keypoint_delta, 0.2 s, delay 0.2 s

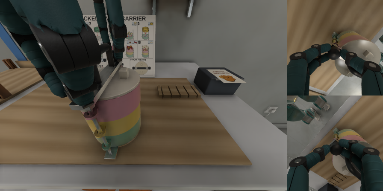R -70 50 84, 0 100 0, -73 0 69, 17, tips 0 -18 145, 12 15 146, -12 18 147. L -61 51 230, 0 100 0, 46 0 -89, 17, tips 0 18 145, 12 -16 146, -12 -18 147. Base. Head 0 37. Camera 234, 0 60 80, 100 0 0

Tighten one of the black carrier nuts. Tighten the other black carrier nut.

R502500501515500522487500479t500499500i500503500m500502500 L500500502520500516479500486t500501500i500499500m500498500 B500500500
